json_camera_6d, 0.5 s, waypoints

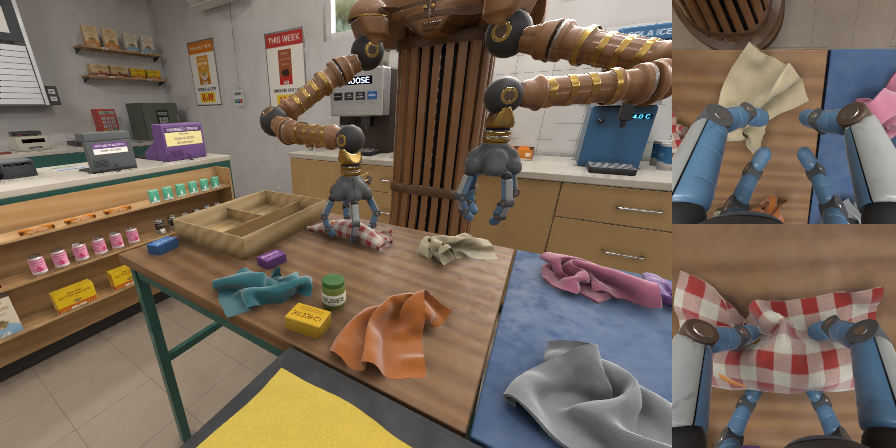R 47 20 974, 2 93 36, 15 35 -92, 92, tips 0 -56 179, 57 -3 179, -2 56 179, -57 3 179. L 386 -28 793, 2 93 36, 98 -9 17, 60, tips 0 40 179, 40 0 179, 0 -39 179, -40 0 179. Base. Camera 391, -2 -93 -36
{"right": {"position": [0.047, 0.020, 0.974], "rotation": [0.989, -0.072, 0.133, 0.150, 0.351, -0.924], "gripper": 0.092, "thumb": [0.000, -0.056, 0.179], "index": [0.057, -0.003, 0.179], "middle": [-0.002, 0.056, 0.179], "ring": [-0.057, 0.003, 0.179]}, "left": {"position": [0.386, -0.028, 0.793], "rotation": [-0.189, -0.351, 0.917, 0.982, -0.086, 0.170], "gripper": 0.060, "thumb": [0.000, 0.040, 0.179], "index": [0.040, 0.000, 0.179], "middle": [0.000, -0.039, 0.179], "ring": [-0.040, 0.000, 0.179]}, "base": [0.000, 0.000, 0.000]}

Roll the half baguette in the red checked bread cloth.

{"right": {"position": [0.048, 0.007, 0.967], "rotation": [0.988, -0.074, 0.135, 0.153, 0.347, -0.925], "gripper": 0.076, "thumb": [0.000, -0.048, 0.177], "index": [0.047, 0.000, 0.177], "middle": [0.000, 0.045, 0.177], "ring": [-0.048, 0.000, 0.177]}, "left": {"position": [0.386, -0.028, 0.793], "rotation": [-0.189, -0.350, 0.917, 0.982, -0.086, 0.170], "gripper": 0.059, "thumb": [0.000, 0.039, 0.179], "index": [0.040, 0.000, 0.179], "middle": [0.000, -0.039, 0.179], "ring": [-0.039, 0.000, 0.179]}, "base": [0.000, 0.000, 0.000]}
